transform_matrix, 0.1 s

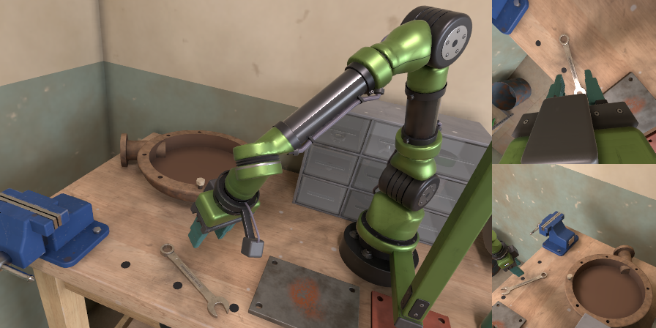R 339 239 130, 36 -20 -91, -56 -83 -4, 41. Camera 175 658 542, 22 -84 -50, -94 -33 13
matrix: 0.747 -0.559 0.360 0.339 -0.525 -0.828 -0.195 0.239 0.407 -0.043 -0.912 0.130; gripper: 0.041

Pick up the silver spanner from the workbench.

matrix: 0.806 -0.462 0.370 0.339 -0.422 -0.887 -0.188 0.251 0.415 -0.005 -0.910 0.090
